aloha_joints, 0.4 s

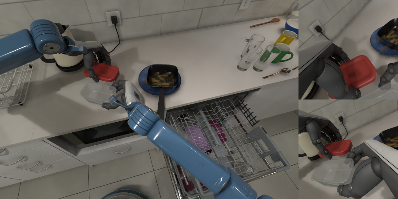R joints 46 16 -76 109 -161 46 -79, 563 310 973, -18 80 -57, 98 21 -1, 71, tips 21 15 176, 34 108 178, 9 107 178, -15 61 79, -31 59 72. L joints 17 69 -18 123 50 -71 55, 652 421 1011, 2 -17 -98, -98 -22 2, 92, tips 21 -5 177, 30 -118 178, 6 -118 178, -18 -118 173, -39 -117 155. Torso joints 445. Camera 310 -47 1533, 49 28 -83, 50 -87 0
[0.305, 1.199, -0.317, 2.139, 0.876, -1.240, 0.959, 0.68, 0.021, -0.005, 0.177, 0.030, -0.118, 0.178, 0.006, -0.118, 0.178, -0.018, -0.118, 0.173, -0.039, -0.117, 0.155, 0.806, 0.275, -1.327, 1.906, -2.803, 0.800, -1.381, 0.52, 0.021, 0.015, 0.176, 0.034, 0.108, 0.178, 0.009, 0.107, 0.178, -0.015, 0.061, 0.079, -0.031, 0.059, 0.072, 0.445]

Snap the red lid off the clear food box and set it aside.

[0.270, 1.123, -0.368, 2.019, 0.775, -1.136, 0.908, 0.56, 0.020, -0.025, 0.177, 0.030, -0.107, 0.177, 0.007, -0.113, 0.177, -0.018, -0.115, 0.173, -0.038, -0.116, 0.155, 0.870, 0.375, -1.255, 2.059, -2.728, 0.934, -1.340, 0.41, 0.023, 0.038, 0.175, 0.033, 0.098, 0.176, 0.009, 0.095, 0.175, -0.015, 0.061, 0.079, -0.030, 0.059, 0.072, 0.445]
